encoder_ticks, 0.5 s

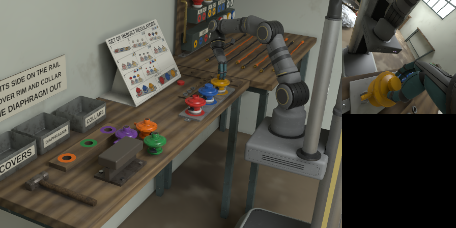R joints 34 32 7 75 16 106 -148, 408 -145 90, 0 0 -100, -52 85 0, 41, tips 12 13 104, 20 66 106, 5 66 105. Torso joints 405. Base. Camera -254 1806 850, 38 -82 -42, -90 -43 4
2431,2407,2126,2897,2225,3251,361,41,12,13,104,20,66,106,5,66,105,405,0,0,2048

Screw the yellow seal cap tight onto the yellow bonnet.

2432,2406,2127,2899,2224,3250,358,30,13,19,104,20,60,106,5,61,105,405,0,0,2048
